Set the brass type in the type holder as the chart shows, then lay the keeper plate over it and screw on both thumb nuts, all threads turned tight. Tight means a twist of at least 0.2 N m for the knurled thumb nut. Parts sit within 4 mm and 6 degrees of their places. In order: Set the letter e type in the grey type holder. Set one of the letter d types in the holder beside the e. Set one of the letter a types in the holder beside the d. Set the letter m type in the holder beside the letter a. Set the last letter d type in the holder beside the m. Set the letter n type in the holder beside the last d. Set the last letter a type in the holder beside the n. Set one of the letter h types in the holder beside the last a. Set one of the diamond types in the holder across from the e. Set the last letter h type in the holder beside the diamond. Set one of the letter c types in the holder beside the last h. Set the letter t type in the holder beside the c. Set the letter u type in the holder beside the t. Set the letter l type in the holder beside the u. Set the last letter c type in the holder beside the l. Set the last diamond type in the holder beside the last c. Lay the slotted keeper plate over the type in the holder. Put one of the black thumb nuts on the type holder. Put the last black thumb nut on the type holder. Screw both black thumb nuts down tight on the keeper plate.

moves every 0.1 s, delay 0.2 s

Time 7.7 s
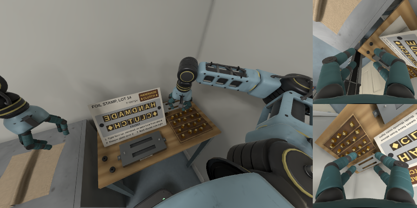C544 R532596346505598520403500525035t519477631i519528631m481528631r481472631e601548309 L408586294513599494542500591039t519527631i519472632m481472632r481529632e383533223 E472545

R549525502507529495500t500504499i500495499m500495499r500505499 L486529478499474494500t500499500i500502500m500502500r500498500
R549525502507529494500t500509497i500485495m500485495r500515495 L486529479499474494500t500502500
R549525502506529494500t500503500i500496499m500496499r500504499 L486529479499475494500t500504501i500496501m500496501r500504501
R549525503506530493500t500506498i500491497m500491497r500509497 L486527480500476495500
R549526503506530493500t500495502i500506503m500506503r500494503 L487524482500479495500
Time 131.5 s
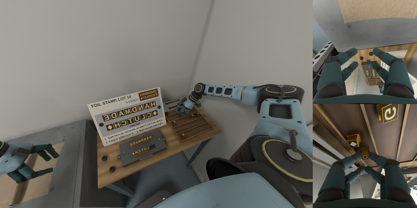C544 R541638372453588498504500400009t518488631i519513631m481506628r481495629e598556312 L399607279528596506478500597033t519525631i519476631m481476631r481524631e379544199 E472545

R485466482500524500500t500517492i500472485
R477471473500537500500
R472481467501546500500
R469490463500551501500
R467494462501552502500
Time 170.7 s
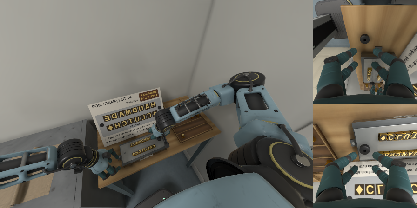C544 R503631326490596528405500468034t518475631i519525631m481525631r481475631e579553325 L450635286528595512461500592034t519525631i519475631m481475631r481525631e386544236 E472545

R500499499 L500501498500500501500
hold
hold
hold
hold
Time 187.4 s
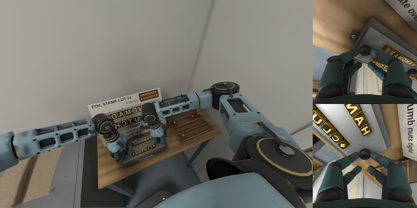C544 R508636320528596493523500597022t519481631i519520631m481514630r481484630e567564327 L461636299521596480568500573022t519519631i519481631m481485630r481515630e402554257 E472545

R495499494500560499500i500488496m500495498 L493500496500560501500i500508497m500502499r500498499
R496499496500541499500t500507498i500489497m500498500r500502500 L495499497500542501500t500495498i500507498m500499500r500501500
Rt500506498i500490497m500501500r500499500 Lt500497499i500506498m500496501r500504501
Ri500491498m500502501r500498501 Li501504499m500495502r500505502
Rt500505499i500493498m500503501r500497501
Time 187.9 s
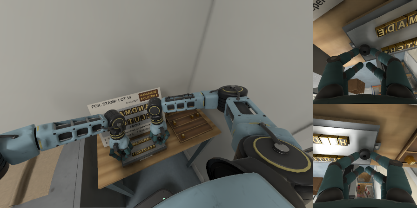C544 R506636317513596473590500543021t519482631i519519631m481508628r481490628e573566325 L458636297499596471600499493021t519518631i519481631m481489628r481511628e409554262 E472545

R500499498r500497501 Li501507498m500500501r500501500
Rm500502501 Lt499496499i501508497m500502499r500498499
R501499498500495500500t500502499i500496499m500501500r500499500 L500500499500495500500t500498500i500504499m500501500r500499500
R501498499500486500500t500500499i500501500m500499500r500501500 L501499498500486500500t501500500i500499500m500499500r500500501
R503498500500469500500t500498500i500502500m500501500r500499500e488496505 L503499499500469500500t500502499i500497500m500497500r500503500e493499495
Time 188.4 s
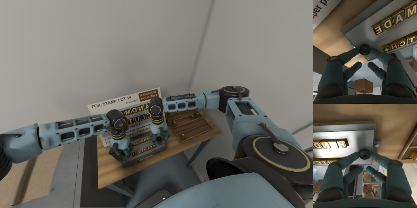C544 R506636317511596472593500536022t519481631i519519631m481511629r481487629e574566325 L458636297496596471599500485021t519518631i519480631m481485630r481514630e410554263 E472545

R504498502500449500500t500496500i500504500m500503500r500497500 L505499499501449500500t500504500i500495500m500494500r500505500
R505499504500434500500t500494500i500506500m500509501r500492501 L506499501500434500500t500506500i500495500m500493500r500508500
R504499506500426500500t500496500i500504500m500510501r500491501 L507499502500425500500t500504500i500498500m500493501r500507501
R503499507500422500500t500499500m500509501r500492501e484493506 L506499504500422500500r500506501
R501499508500421500500m500506501r500495501e488491505 L505499505500421500500m500497501
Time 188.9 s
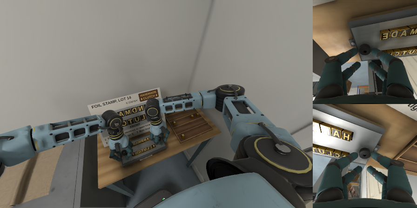C544 R507636318522596480567500574030t519476631i519523631m481514629r481484629e570566327 L460636298509596472595500531030t519522631i519476631m481481630r481518630e406554261 E472545

R500499508501421500500m500504501r500497501e493489504 L504499506500421499500t499500500
R498499508501421500500e499489502 L503499507500421499500e485484485
R496499507500421500500e506488501 L501499508500420499500m500499500
R495499506500421499500 L500499508500420499500
R493499504500421499500 L498499507500420499500
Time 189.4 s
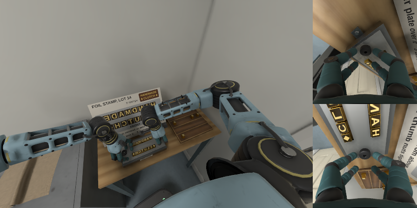C544 R508636323527596510466500594033t519475631i519525631m481524631r481476631e566562328 L462636301528596495518500598033t519524631i519475631m481476631r481524631e398551254 E472545

R492500502500420500500 L496499505500421499500
R492500501500424500500t500505500i500494499m500496500r500505500e524487493 L495500504500425499500t500495500i500505500m500505500r500495500
R492500500501431500500 L494500503501431499500
R494500498501447500500t500505500i500495500m500496500 L495500502501446499500t500495500i500505500m500505500r500495500
R496500498501468500500t500501500i500499500m500499500r500501500 L497500501501467499500t500498499i500503499m500503499r500497499
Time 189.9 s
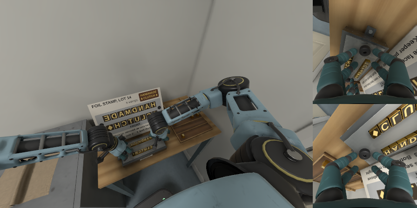C544 R505636325504596528401500513031t519477631i519524631m481523631r481477631e573558327 L461636305517596522422500562031t518523631i519476631m481476631r481523631e398544253 E472545

R498499498500485500500t500506498i500491497m500491497r500509497 Lt500492497i500512496m500512496r500488496
Rt500514495i500479492m500480492r500520492 Lt500487495i500521492m500520492r500480492
Rt500519492i500472487m500474488r500526487 L500499499500498500500t500487495i500520491
R500499499t500517493i500475488m500483491r500518491 Li500519492
Rt500516494i500477490m500491496r500509496 Lt500489496i500517493m500504498r500496498
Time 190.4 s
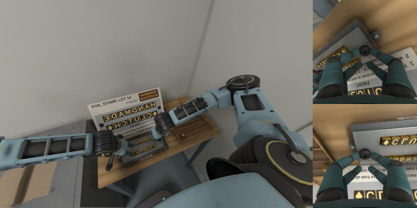C544 R503636325491596528406500467021t519481630i519518630m481512628r481488628e578556325 L459636306506596528402500519020t518518630i519482630m481490628r481510628e399546255 E472545

R500499499500503500500t500512496i500482493m500495499r500505499 L500499498500503500500t500491497i500515494m500502499r500498499
R502499499500516500500t500511497i500483494m500497500r500503500 L501499498500516500500i500514495m500501500r500499500
R504499499500533500500t500510497i500485495m500498500r500502500 L503499497500533500500e497493496
R506499499500552500500t500509498i500487496m500499500r500501500 L505499496500551500500i500513495
R507499498500565500500t500507498i500489496m500502500r500499500 L506499494501564500500t500492497
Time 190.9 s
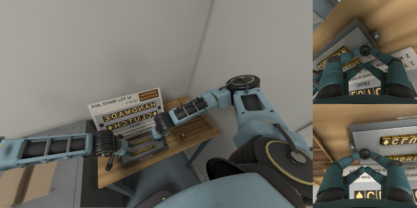C544 R503636325492596528404500471020t519482630i519518631m481507627r481494627e577556325 L459636305507596528403500523020t518519630i519482630m481493626r481507626e399546254 E472545

R508499496501572500500t500505498i500491497m500504501r500496501e473512507 L505499493501572500500m500501499r500499499
R507499495501575499500t500504499i500493498m500505502r500495502e475511506 L505499492501575500500
R506499493501575499500t500503499i500494498m500506502r500494502e480509505 L503499491500576499500
R505499492500576500500t500505499i500493498m500503501r500497501e486510502 L502499490500577499500t500490497i500514495m500503499r500497499
R504500491500576500500i500492498m500501500r500499500e492511500 L500499490500577499500i500515494m500504499
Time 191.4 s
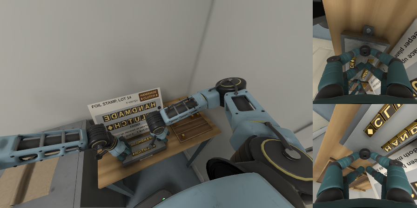C544 R507636325515596525414500551022t519481631i519519631m481510628r481491628e569560328 L462636303525596514451500587020t518519630i519482630m481493627r481507627e397545253 E472545

R503499490500576500500t500506498i500490497m500497499r500503499e497509499 L499499490500577499500t500488496i500517493m500506498r500494498
R501499490500576499500 L497499490500577499500i500517494m500505498r500495498
R500499490501576499500i500491497r500502499 L496499491500577499500t500488497i500516494m500504498
R497499490501576500500m500500501 L494499492500577499500t500489497i500515495m500503499r500497499
R496499491501575500500t500505499i500492498r500499501 L493499493500575500500i500514495
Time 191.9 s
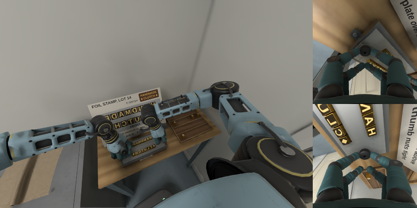C544 R508636321529596499502501600021t519482631i519519631m481511629r481490629e566564328 L462636299525596485551501586020t518519630i519482630m481494627r481506627e401552256 E472545

R495499493500569500500 L493499495500569500500t500491497i500513495m500501499r500499499
R495499494500560500500m500501500e517501494 L494499496500560500500t500492498i500511496m500499500r500501500
R496499495500541500500t500504499i500493498m500502500r500498500 L495499497500541500500t500493498i500510497m500498501r500502501
Rt500503499i500495498m500503500r500497500 L497499497500523500500
R499499497500509500500i500496499m500504501r500496501
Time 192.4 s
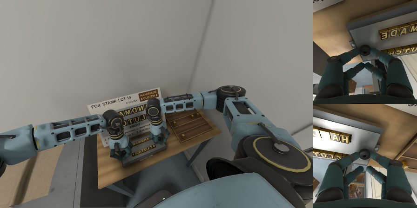C545 R507636317516596476584500554022t519481631i519519631m481511629r481489629e572567325 L459636297502596470600500505020t519519630i519482631m481493627r481507627e409554262 E472545

Lt499494499i500510497m500499501r500501501
Rt500505499i500493498m500499500r500501500 Lt499495499m500498501r500502501
Rt500506498i500491497m500496498r500504498 Li501509497
R501499498500495500500t500503499i500495499m500498499r500502499 L500499497501495500500t500497499i500505499m500499500r500501500
R502498499500485500500t500499500i500501500m500501500r500499500 L501498497501486500500t501500500i500499500m500501500r500499500
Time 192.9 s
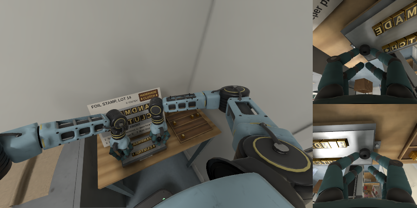C545 R506636317511596473593500536022t519481631i519519631m481515630r481486630e574566324 L458636297496595470599499485021t519518631i519481631m481491628r481509628e410553263 E472545

R503498500500469500500t500497500i500503500m500505501r500495501 L503498497501469501500t500502500i500498500m500499500r500501500
R504498502500449500500t500496500i500505500m500507501r500493501 L505499499501449501500t500504500i500496500m500496500r500504500e488499492
R505499504500434500500t500495500i500505500m500508501r500491501 L506499501500434500500t500506500i500495500m500490501r500510501e482498487
R504499507500425500500t500497500i500503500m500507501r500492501 L507500503500425500500t500505500i500497500m500489502r500511502
R503499508501422500500m500505501 L506500505500422499500t500502500m500491502r500510502
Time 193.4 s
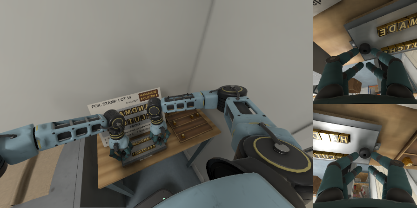C544 R507636318517596477580500560027t519478631i519522631m481516630r481484629e572566326 L459636297503596471599500512026t519521631i519479631m481489629r481511629e408554262 E472545

R501499508501421500500 L506499506500421500500m500494502
R500499507501421499500m500502501r500498501e493492504 L504499506500420499500m500496501r500504501
R498499507500421499500e498488503 L503498507500420499500e486484484
R496499507500421499500m500501500e503486502 L501499507500420499500
R494499506500421499500 L499498508500421499500m500499500r500501500
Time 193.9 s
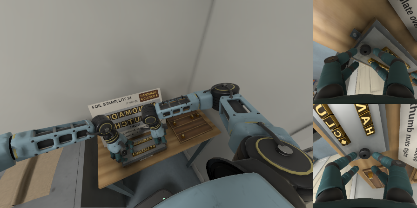C544 R508636322528596504487500599033t519475631i519525631m481523631r481477631e567565328 L462637300526596489539500592033t519525631i519476631m481477631r481523631e400552255 E472545

R493499505500421500500 L498499507500421499500
R492500503500421500500 L496499506500421499500
R492500501500425500500t500505500i500495500m500495500r500505500 L495500504500424499500t499495500i500505500m500505500r500495500
R493500499501431500500e524488492 L495500503501431499500
R494500498501447500500t500505500i500495500m500495500r500505500 L495500502501446499500t500495500i500505500m500505500r500495500e504511505
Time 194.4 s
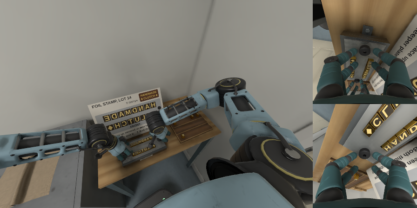C544 R506636325510596527406500534033t519475631i519525631m481524631r481476631e571560328 L461636304522596518436500577033t519525631i519476631m481476631r481524631e398543253 E472545

R496500498501467500500t500502499i500497499m500497499r500504499 L497500501501467499500t500498499i500504499m500504499r500497499e502511503
Rt500509497i500487496m500488496r500513496 Lt500491497i500513496m500513496r500487496
Rt500514495i500479492m500480492r500521492 L499500499500494500500t500486495i500520492m500519492r500481492
Rt500515494i500477490m500480491r500520491 Lt500489497i500516494m500514495r500486495
Rt500515495i500479491m500488495r500512494 Lt500489497i500517494
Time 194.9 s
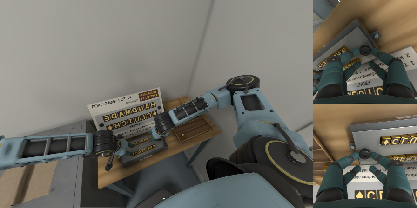C544 R503636325491596528405500468022t519481631i519519631m481517630r481484630e578556325 L459636305506596528402500520022t518520631i519481631m481484630r481516630e399545255 E472545

Rt500512496i500483493m500495498r500504498 Lt500491497i500515495m500502500r500498500
R500499499500503500500t500509497i500487495m500499500r500501500 L500499499500503500500t500493498i500512496m500499501r500501501
R502499499500517500500t500508498i500489496m500501501r500499501 L501499498500516500500t500494498i500510497m500498501r500502501
R504499499500533500500t500507498i500490497m500502501r500498501 L503500498500533500500i500509497m500497501r500503501
R506499499500552500500t500506499i500491497m500502501r500498501 L505500496500551500500t500495499i500508498m500496501r500504501
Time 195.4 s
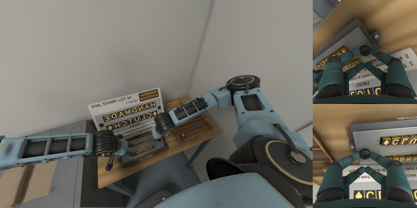C544 R503636325491596528405500468020t519482630i519518631m481507627r481494627e578556325 L459636305506596528402500520020t518519631i519482631m481493628r481508627e399545255 E472545

R507499498500564500500t500505499i500492498m500503501r500497501 L506500495501564500500i500507498
R507499496500572500500i500493498m500504501r500496501e473512507 L505499493501572499500i500508498m500498501r500501501
R507499495500575500500t500504499i500494499m500504502r500496502e476510506 L505500492501575499500i500509497m500501500
R506499493500576500500t500503499i500495498m500504501r500496501 L503499491500576499500t500494498m500501500r500499500
R506499492500576500500i500495499m500503501r500497501 L502499490500577499500i500508498
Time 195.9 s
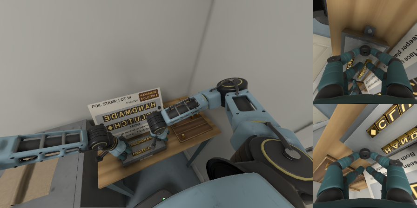C544 R506636325512596526409500542021t519481631i519519631m481511628r481490629e571560327 L461636304523596516442500582021t519519631i519482631m481489629r481511629e397545253 E472545

R504500491500576499500 L500500490500577499500t500495499i500507498m500499500r500501500
R503499490501576499500t500504499i500494498m500499500r500501500e496510499 L499500490500577499500
R501499490501576499500t500505498i500492497m500498499r500502499e501508498 L497500490500577499500m500498501
R499499490501576500500m500497499e507505497 L496500491500577499500t500495499i500506498r500501501
R497499491500576500500m500499500 L495499492500577499500r500501500
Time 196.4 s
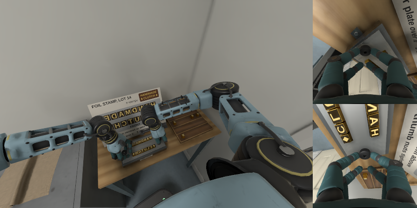C544 R508636321529596502491500600022t518481631i519519631m481514629r481487630e566564328 L462636300526596487542501591021t519520631i519482631m481489629r481511629e399551255 E472545

R496499491500575500500t500505499i500491498m500498500r500502500 L494500493500575500500i500505498m500499500r500501500
R495499493500569500500t500507498i500489497m500497499r500504499 L493500495500570500500t500496499m500499500r500502500
R495499494500560500500i500488496 L494500496500560500500
R496499496500541500500t500506498i500490496m500499499r500501499 L495499498500541500500
Rt500505499i500492498m500502501r500498501 L497499498500523500500t500496499i500507498m500501500r500499500
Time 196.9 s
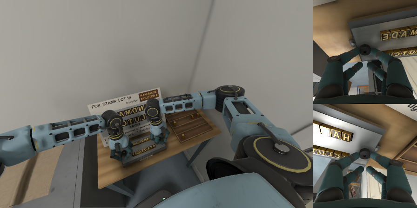C544 R507636318517596477580500560021t518482631i519519631m481510628r481491628e571567326 L459636297504596471599500513021t519519631i519481631m481488629r481513629e407554261 E472545

Rt500504499i500493498m500503501r500496501 Lt500495498i500509497m500502499r500497499
Ri500494498m500503501 Lt500497499i500507498m500499500r500499500
Rt500504499i500495499m500503501r500497501 Li500506498r500501500
Lr500502501
R500499498500495500500t500502499i500497499m500501500r500499500 L500499499501495500500t500499499i500503499m500499500r500501500e501496501
